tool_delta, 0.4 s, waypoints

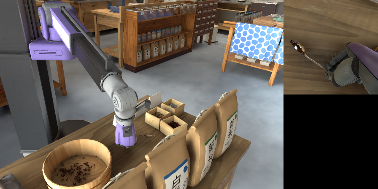R -39 579 704, -17 70 69, 21 71 -67, 0, tips 15 42 122, 24 54 121, 6 53 123, -8 29 64, -17 31 57. Camera 1300, 1 47 88, 100 -3 0

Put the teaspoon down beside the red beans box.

R499512512499500500500t501516492i498492497m499492496r500500499l501500501
